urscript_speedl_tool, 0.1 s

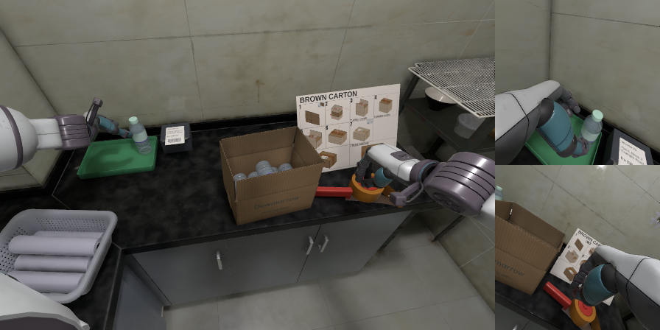R 318 494 425, -4 96 27, -16 -27 95, 0, tips 20 52 152, 30 66 155, 5 65 154. L -459 528 692, 38 73 57, 82 1 -57, 62, tips 22 -16 153, 30 -99 155, 6 -99 154. Base. Head 20 46. Camera 702, 0 72 70, 100 0 0

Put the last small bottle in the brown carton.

speedl(in_tool([0.000, 0.000, 0.000, 0.00, 0.00, 0.00]), a=5) # right
rq_move(255) # right
set_thumb([0.000, 0.000, 0.000]) # right
set_index([0.000, 0.000, 0.000]) # right
set_middle([0.000, 0.000, 0.000]) # right
speedl(in_tool([-0.027, -0.040, 0.123, 0.07, 0.06, -0.15]), a=5) # left
rq_move(122) # left
set_thumb([0.000, 0.000, 0.000]) # left
set_index([0.000, 0.000, 0.000]) # left
set_middle([0.000, 0.000, 0.000]) # left
set_base([0.000, 0.000, 0.00])
set_head([0.00, 0.00])
